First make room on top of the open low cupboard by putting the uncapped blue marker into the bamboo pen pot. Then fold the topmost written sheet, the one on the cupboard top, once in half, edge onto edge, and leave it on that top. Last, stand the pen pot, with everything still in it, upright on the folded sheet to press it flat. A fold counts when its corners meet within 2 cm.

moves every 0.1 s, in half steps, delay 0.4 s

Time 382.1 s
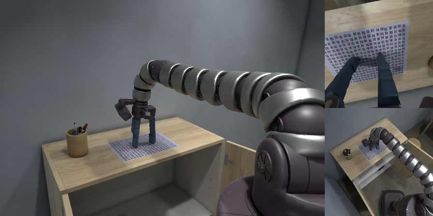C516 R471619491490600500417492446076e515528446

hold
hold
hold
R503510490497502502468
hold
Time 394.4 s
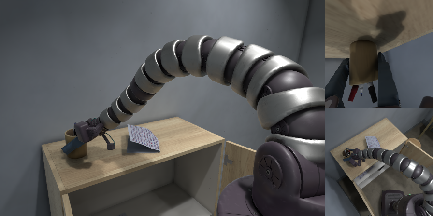C516 R401610462422562511486500401093e494520425

R506492498
R510484500
R518470504
R526454508
R534440512
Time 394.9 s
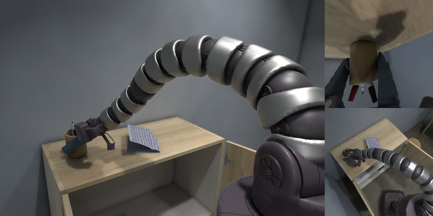C516 R402610462422562511486500401093e494520425

R539438513
R546446516
R553452521e531456512
R562462524e537462520
R567470528
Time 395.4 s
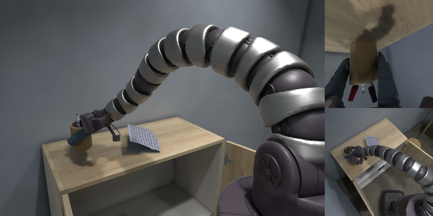C516 R410598466422561511486500401093e498509424

R578478532
R588488535
R590492538
R590494538
R590494536
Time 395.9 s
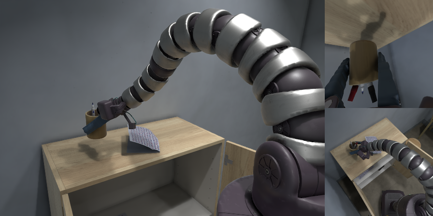C516 R426591473422561511486500401093e510500428

R592494537
R590494538
R588496535
R576502529
R557510523
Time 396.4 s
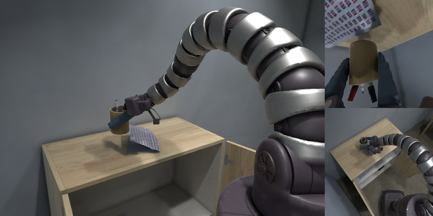C516 R452590484422562511486500401093e528499436

R536520516
R518528507
R503536500
R498540497
R498536497
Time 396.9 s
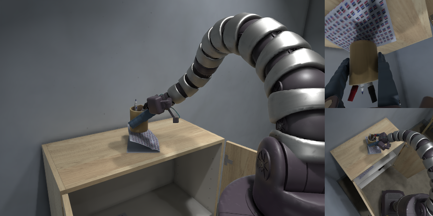C516 R467593491422561510487499401093e542503443

R498534497
R496530495
R499520496
R501508494
hold
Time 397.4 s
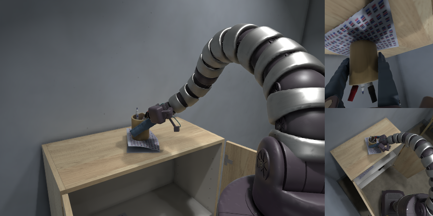C516 R467604491422561510487500401093e542512445

R502496496
hold
hold
hold
R500498497
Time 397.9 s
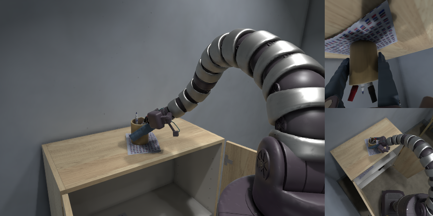C516 R466608491422562511486500401093e542514446

R500500497
R503502498
R503504498
R503506498
R502506499
R500506497
R502506496
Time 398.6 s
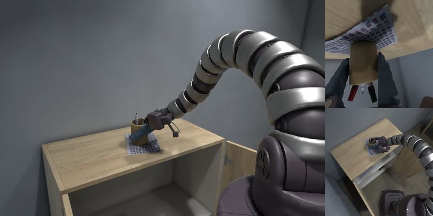C516 R466609491422561510486500401093e542515446

R500496497
hold
hold
R502496496
hold
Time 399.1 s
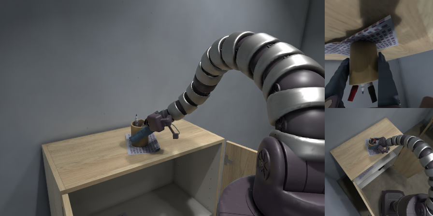C516 R466610491422562511486500401093e542516446

hold
R502496496500500500523
hold
hold
hold
hold
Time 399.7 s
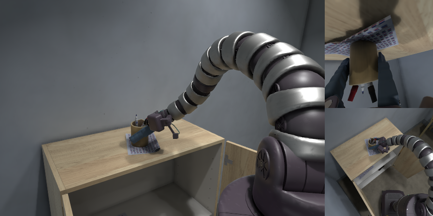C516 R466610491422562511486500401098e542516446

R506494495
R513488491
R522480486
R531474482
R545464484
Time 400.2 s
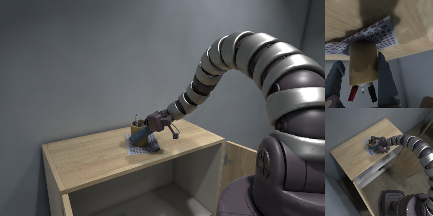C516 R466610491422562511486500401116e542516446

R557456486
R561444488
R559434492
R551428492
R543430491
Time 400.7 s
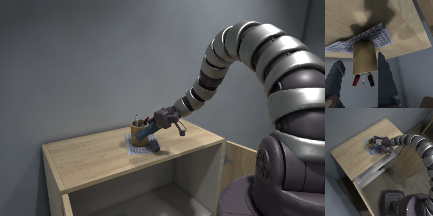C516 R476603487422561511486500401116e548507443

R530446493
R520462497
R510482497
hold
hold
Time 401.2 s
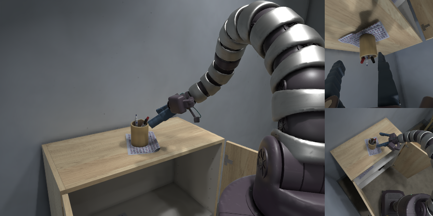C516 R489585485422562511486500401116e555492438

hold
hold
R500496497
hold
hold
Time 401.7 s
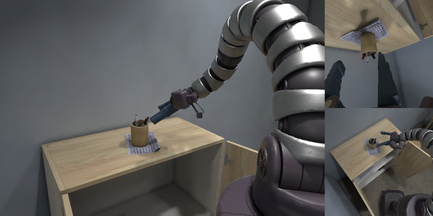C516 R490584485422562511486500401116e556491438

hold
hold
hold
hold
hold
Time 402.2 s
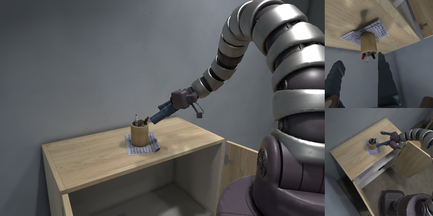C516 R489584485422562511486500401116e556491438

hold
hold
hold
hold
hold
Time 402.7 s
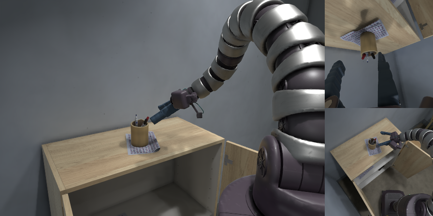C516 R489584485422562511486500401116e556491438

done
